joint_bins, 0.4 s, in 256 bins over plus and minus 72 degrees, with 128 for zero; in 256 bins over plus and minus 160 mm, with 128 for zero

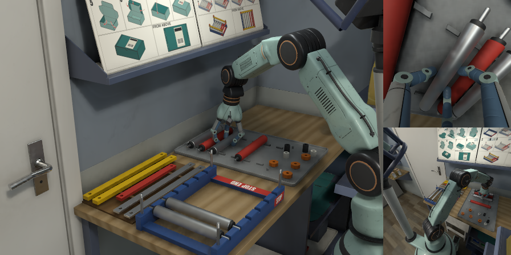R joints 33 31 81 11 53 -28, 491 -310 875, 12 -2 -99, 98 -17 12, 48, tips 0 -32 146, 27 15 146, -28 16 147. Torso joints 166. Base. Camera -49 1118 1527, 40 -84 -37, -90 -43 -1

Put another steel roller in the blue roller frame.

128 128 128 128 128 128 68 128 129 128 124 125 128 133 125 128 128 128 128 128
